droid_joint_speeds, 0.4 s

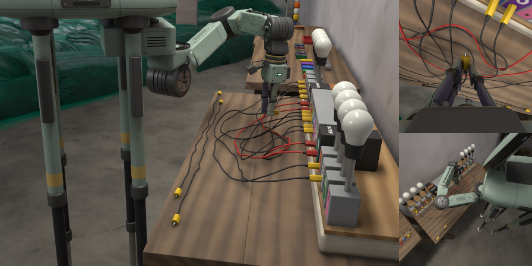R joints -46 110 68 130 -121 -93 -85, 515 -138 134, -3 1 -100, -6 -100 -1, 14. Torso joints 591. Base. Camera -55 -1389 588, 25 90 -37, 97 -26 2

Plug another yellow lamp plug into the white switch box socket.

[0.76, -0.03, 0.26, -0.37, 0.19, -0.01, 0.24, 1.00, 0.000, 0.000, 0.000, 0.000]
